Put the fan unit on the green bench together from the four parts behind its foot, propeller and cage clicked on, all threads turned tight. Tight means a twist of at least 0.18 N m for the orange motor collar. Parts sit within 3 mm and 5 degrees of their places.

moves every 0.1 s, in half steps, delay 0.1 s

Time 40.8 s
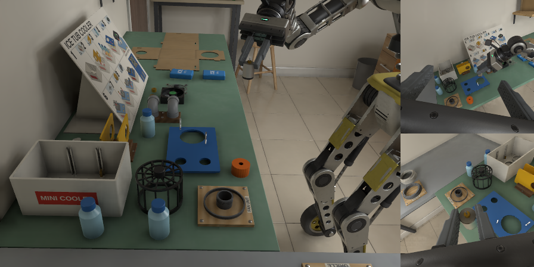C532 R527568426466559427409500542026e573573521 L591510405407529521532542585110e667553361

B559504576
R501500498 B561504579
L501500498 B561505580
B560505579
B558504576
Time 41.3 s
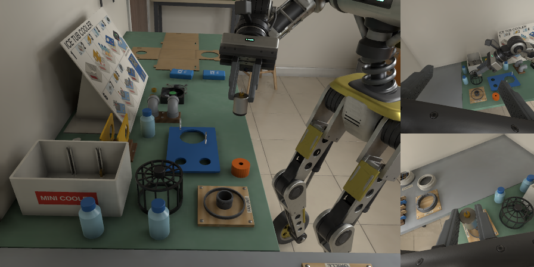C532 R521568379488559420401500514026e537573484 L588510378404529494507542590110e673554357

B555504572
B551503566
B544503558
B537502549
L499500503 B530501539
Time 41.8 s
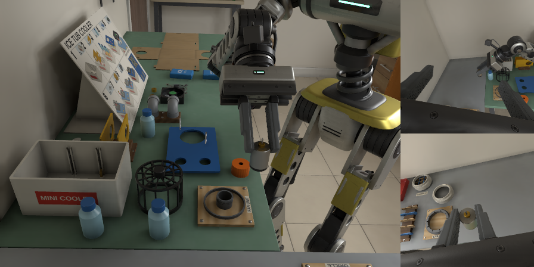C532 R526568342507559420400500491026e517573447 L591510356409529472486542590110e679554356

R499498503 L499500503 B522500528
B513500517
R497498503 L501498502
hold
hold
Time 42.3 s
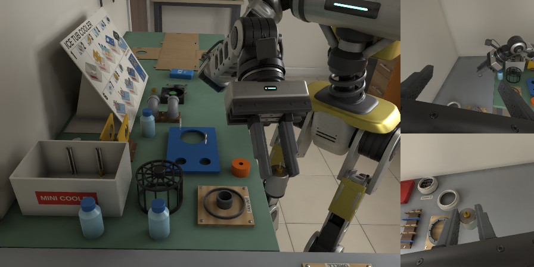C532 R528568333512559420401499485026e513574438 L593510351410529466480542589110e681553356

hold
hold
hold
R496514517
R491530536
R484548556
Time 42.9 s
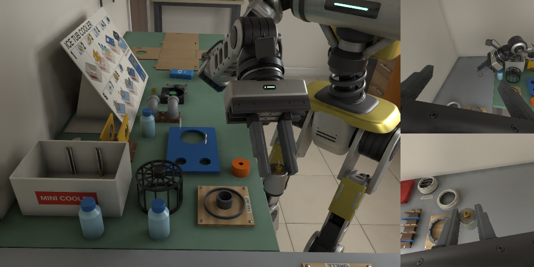C532 R527570336511559420401499485026e512577442 L593510351410529466480542589110e681553356

R483558569
R480566579
R479568582
R479568582
R479570582500502500500
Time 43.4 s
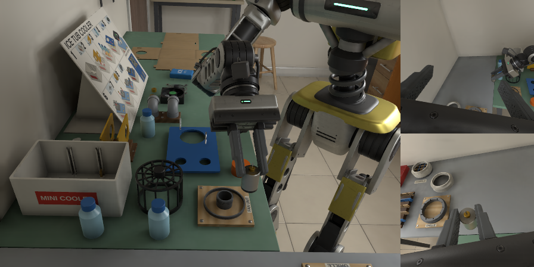C532 R522586355511559420401499485026e509589465 L592510351410529467481542589110e681553356

R478570580
R479570577
R484564567
R487556553
R490544534
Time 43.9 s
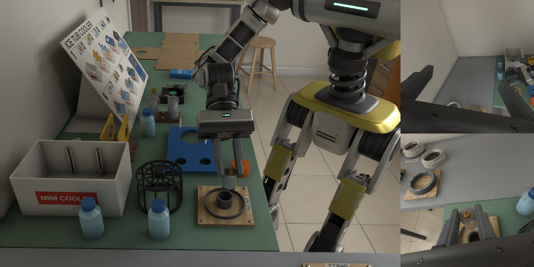C532 R517604375511559420401499486026e509594490 L592510351410529466480542589110e681553356

R495530519
R497516508
hold
hold
hold
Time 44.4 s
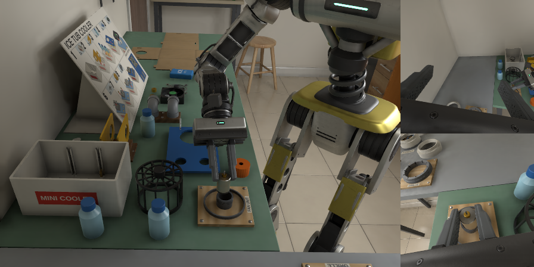C532 R516610379511559420401499486026e510594493 L592510351410529466480542589110e681553356

R501502497
R502506495
R502516495
R501526497
R500530500
R499530503
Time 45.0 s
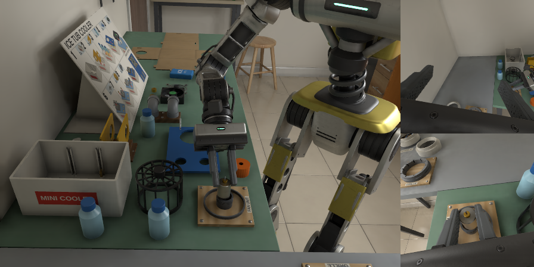C532 R516613378511557419401499486026e511595493 L593510351410529466480542588110e681553356

R499536503
R499540503
hold
hold
hold
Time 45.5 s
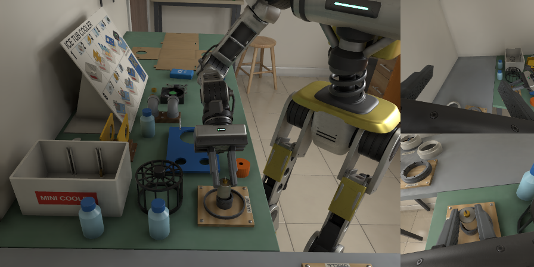C532 R516613378510555417401498486026e512595494 L593510351410529466480542588110e680553356

R499528503
R499516503
R499506503510502498500
R499496503
R499486503
R498480501
